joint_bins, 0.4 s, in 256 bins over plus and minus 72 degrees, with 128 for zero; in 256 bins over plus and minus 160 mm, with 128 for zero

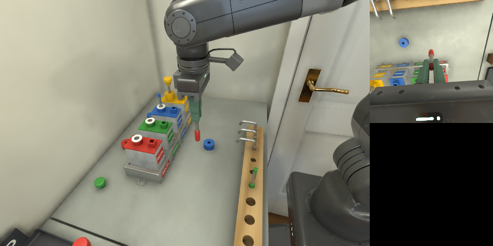R joints -8 14 88 0 78 8, 460 -8 234, -1 0 -100, -1 100 0, 9. Torso joints 454. Base. Camera 342 376 516, 29 -74 -61, -95 -32 -7

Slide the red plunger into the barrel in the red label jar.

128 147 96 128 141 128 0 128 128 128 128
